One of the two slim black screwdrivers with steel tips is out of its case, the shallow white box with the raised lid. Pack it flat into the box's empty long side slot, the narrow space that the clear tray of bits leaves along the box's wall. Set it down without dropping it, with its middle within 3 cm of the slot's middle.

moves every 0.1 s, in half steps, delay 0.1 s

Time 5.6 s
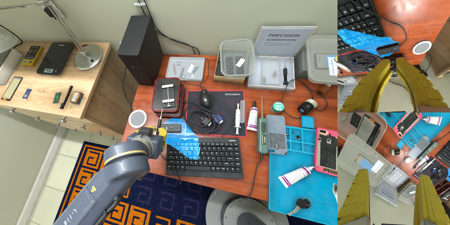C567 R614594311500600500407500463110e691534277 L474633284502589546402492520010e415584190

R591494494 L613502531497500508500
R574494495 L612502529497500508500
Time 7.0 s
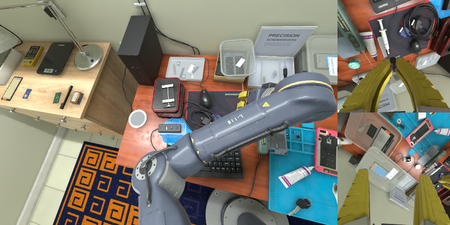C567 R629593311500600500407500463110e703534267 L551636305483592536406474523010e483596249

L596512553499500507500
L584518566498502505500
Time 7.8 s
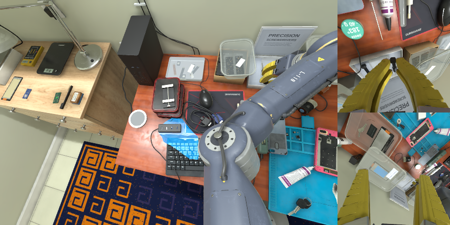C567 R629593311500600500407500463110e703534267 L573645334479591534408470524010e519586258

L500506515
hold
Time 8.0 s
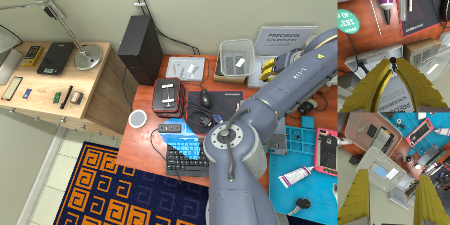C567 R629593310500600500407500463110e703534267 L573646335479591535408470524010e520586258

L498500501
hold
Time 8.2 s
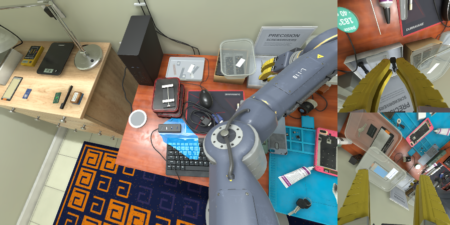C567 R629593310500600500407500463110e703534267 L573646335479591535408470524010e519586258

L499502503
L498510505501500502500
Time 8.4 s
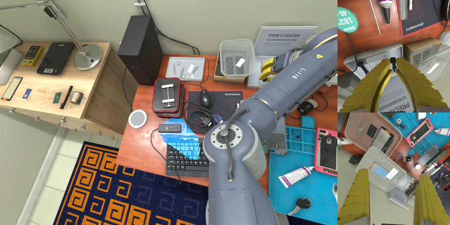C567 R629593310500600500407500463110e703534267 L572646335479591535408470524010e519586258

L495518509502502504500
L493528514502504504500
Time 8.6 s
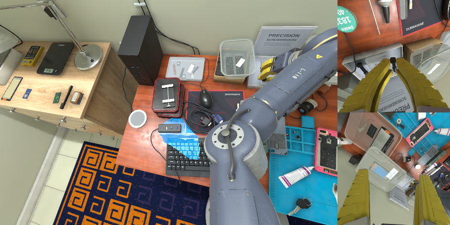C567 R629593310500600500407500463110e703534267 L572648336478591536408469524010e520586258

L492534516502504504500
L493530514
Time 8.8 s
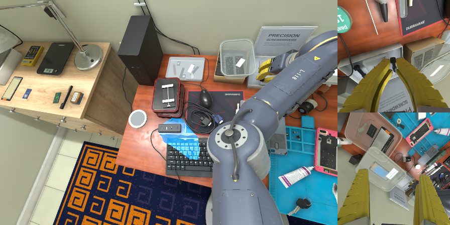C567 R629593310500600500407500463110e703534267 L571651338478591536409467526010e522586258

L497520508
L499510503
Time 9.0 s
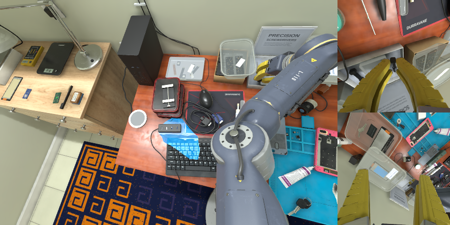C567 R629593310500600500407500463110e703534267 L571653339477590537409467526010e523586258

L500504500
hold
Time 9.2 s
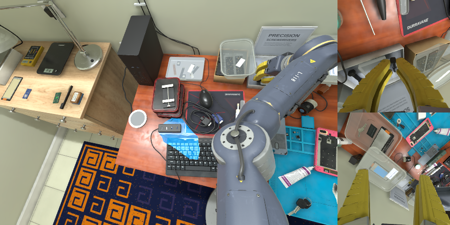C567 R629593310500600500407500463110e703534267 L571654339478590537409467526010e523586257

hold
L500500500498500501510
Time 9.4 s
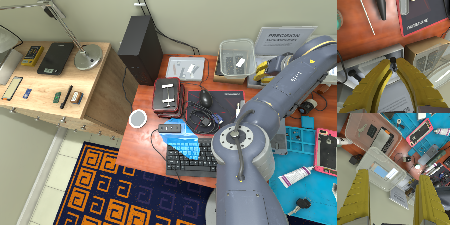C567 R629593310500600500407500463110e703534267 L571654339478590537409467526010e523586257

L500500500498500501508
hold
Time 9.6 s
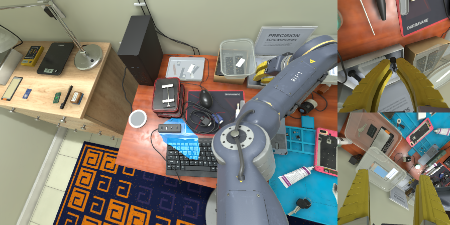C567 R629593310500600500407500463110e703534267 L571654339477590536409467526010e524586258

hold
hold
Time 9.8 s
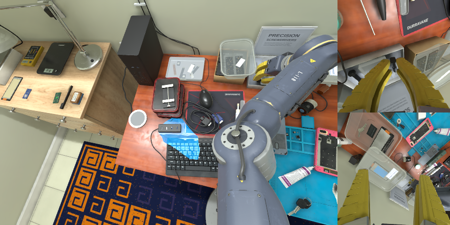C567 R629593310500600500407500463110e703534267 L571654339477590536409467526020e524586258

hold
L501496497
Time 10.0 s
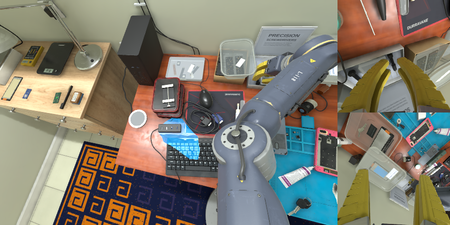C567 R629593310500600500407500463110e703534267 L571654339477590536409467526019e524586258

L503490497
L507476491
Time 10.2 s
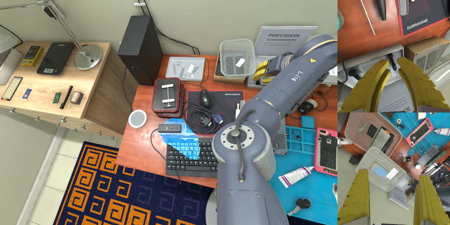C567 R629593310500600500407500463110e703534267 L571653339477590536409467526019e523586258

L508460484
L507446471500500500506e470496506
